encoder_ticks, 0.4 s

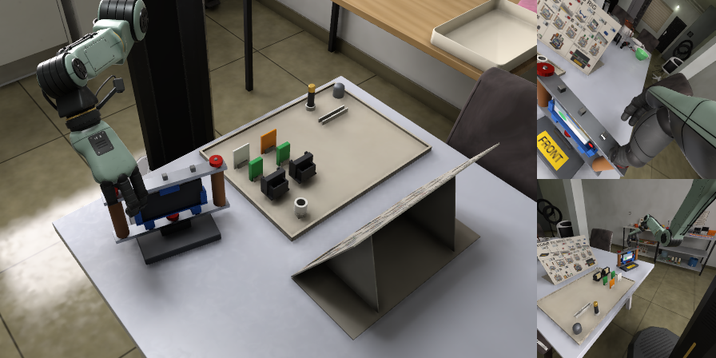R joints 8 22 86 25 -82 -42, 684 10 956, -1 -1 -100, 81 59 -1, 58, tips 24 14 149, 31 90 150, 8 91 150, -13 48 79. Torso joints 760. Base. Camera 1455 265 1778, -70 3 -71, 4 100 1
2143,2302,3031,2330,1117,1568,58,24,14,149,31,90,150,8,91,150,-13,48,79,760,0,0,2048

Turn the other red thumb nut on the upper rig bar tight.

2158,2341,2967,2340,1134,1544,39,20,27,148,31,90,150,8,90,150,-13,48,79,760,0,0,2049
